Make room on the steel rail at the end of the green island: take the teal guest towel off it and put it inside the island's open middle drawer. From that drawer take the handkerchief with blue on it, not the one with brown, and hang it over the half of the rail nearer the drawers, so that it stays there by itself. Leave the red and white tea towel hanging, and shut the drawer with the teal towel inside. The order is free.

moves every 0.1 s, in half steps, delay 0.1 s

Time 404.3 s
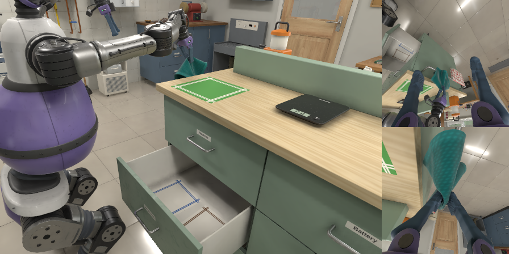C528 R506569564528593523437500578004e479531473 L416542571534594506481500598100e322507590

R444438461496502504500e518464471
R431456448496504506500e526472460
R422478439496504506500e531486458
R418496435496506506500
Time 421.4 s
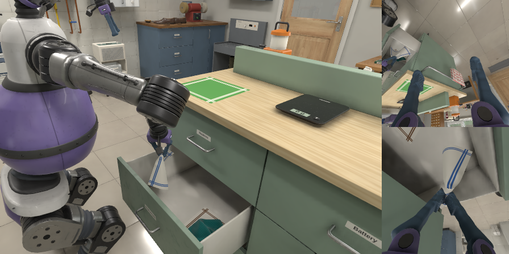C528 R481643461505595531401500516002e492550376 L416542571534594506481500598100e322507590

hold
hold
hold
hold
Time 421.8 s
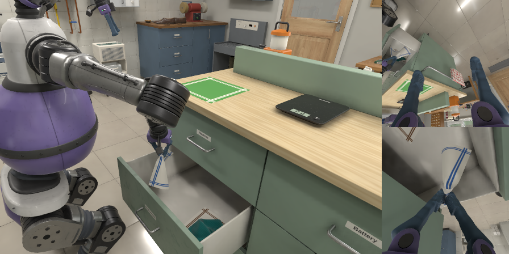C528 R481643461505595531401500516002e492550376 L416542571534594506481500598100e322507590

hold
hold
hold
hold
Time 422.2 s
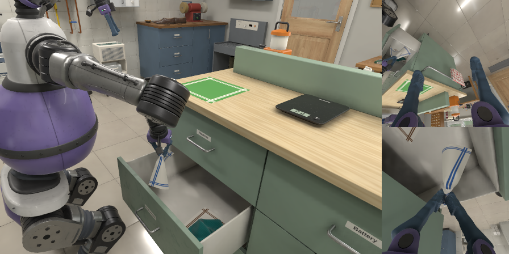C528 R481643461505595531401500516002e492550376 L416542571534594506481500598100e322507590

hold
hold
R485476515498508500500
R470452530498518502500
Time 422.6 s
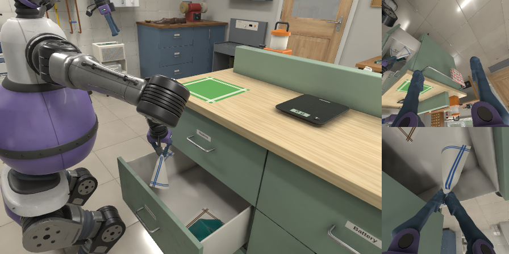C528 R480642461505595530401500517002e492550376 L416542571534594506481500598100e322507590

R459434542496522502500
R453424547496526502500
R449420549496526500500e532484572
R449420549498526500500
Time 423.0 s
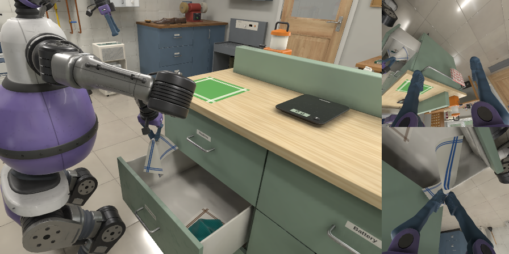C528 R471627470509596527406500534002e496549384 L416542571534594506481500598100e322507590

R453420549498524502500
R455418549498522502500
R455418551498522502500
R455418551500520500500e508454599
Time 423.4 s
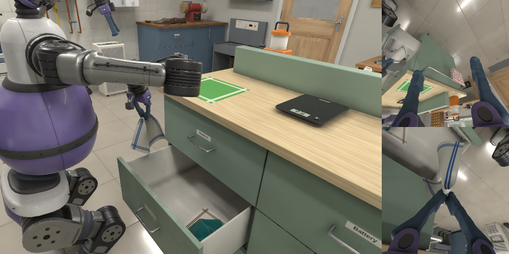C528 R461609481514596523414500550002e502544403 L416542571534594506481500598100e322507590

R457416552502518500500
R459414550502516500500
R463416552500514500500
R465416554502514498500
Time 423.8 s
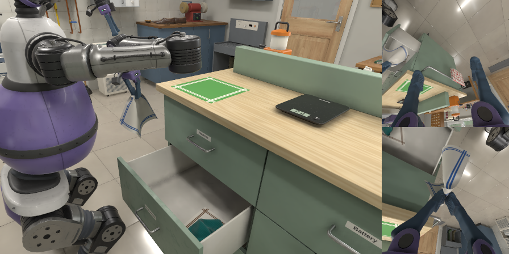C528 R451590492517596522421500561002e502533424 L416542571534594506481500598100e322506590

R471414556502514498500
R478414561502514498500e470440560
R488416565504512498500
R496418568504510496500
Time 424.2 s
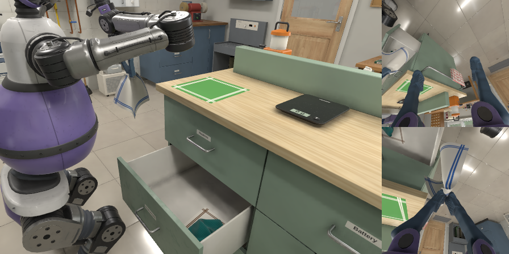C528 R446574503520596521427500569002e496521440 L416542571534594506481500598100e322507590

R508420571504510496500
R518424573504510496500
R532432574506508496500
R542438575506508494500
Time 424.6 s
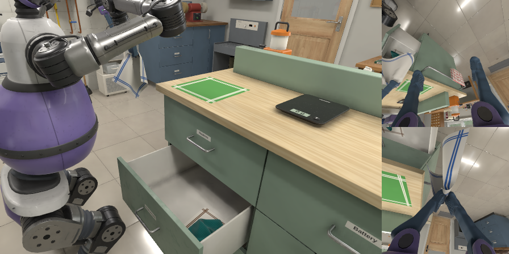C528 R447556519524595521433500574002e489512450 L415542571534594506481500598100e322507590

R558448574506506494500
R568458572508504496500e485488515
R580470567508502496500e491494510
R586478563508502494500e493502514
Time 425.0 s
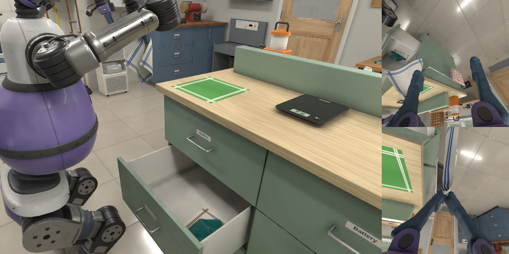C528 R461543537528593524437498578002e485508455 L416542571534594506481500598100e322507590

R591486560508502496500e497510512
R593492556508500496500e497512514
R595494550506498496500e497512514
R594498544506500496500e495512518
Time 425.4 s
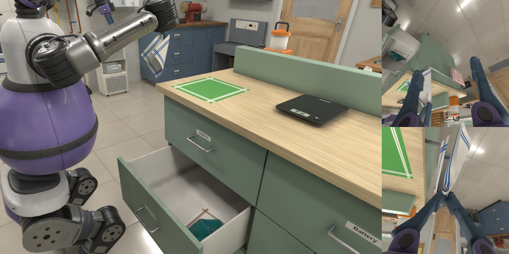C528 R480540549530591528437496578002e483510458 L416542571534594506481500598100e322507590

R586502535506500496500
R577506527
R575508521
R573512516
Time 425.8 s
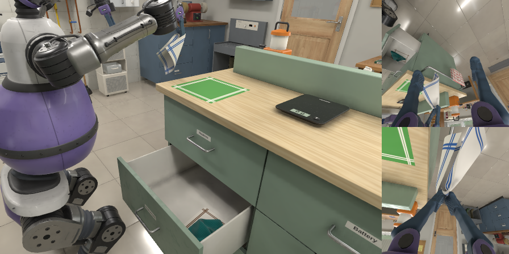C528 R498540556530590531437495578002e482512462 L416542571534594506481500598100e322507590

R567512512
R558510509
R536506506
hold
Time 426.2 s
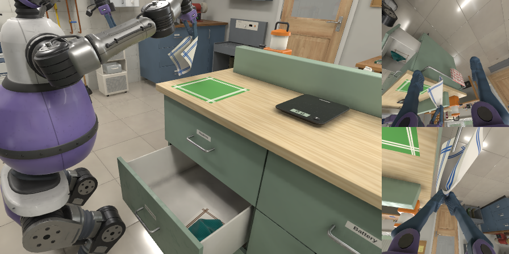C528 R512542559530590531437495578002e480516466 L416542571534594506481500598100e322507590

hold
hold
hold
hold
